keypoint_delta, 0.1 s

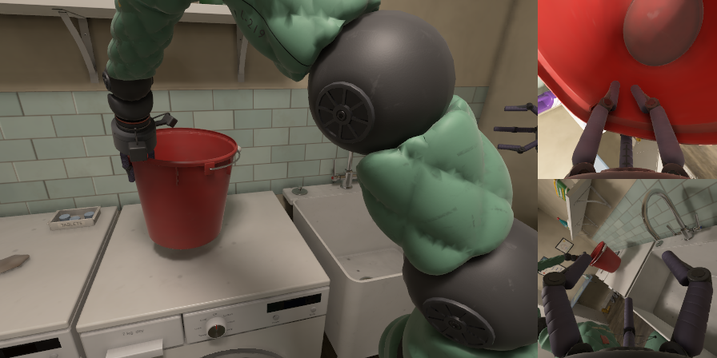R 639 177 805, -89 7 45, 46 23 86, 102. L -300 261 643, -22 90 39, 97 25 -3, 27. Camera 1393, 1 39 92, 100 -2 0

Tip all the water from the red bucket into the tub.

R501500500 L557497519492492510545506513
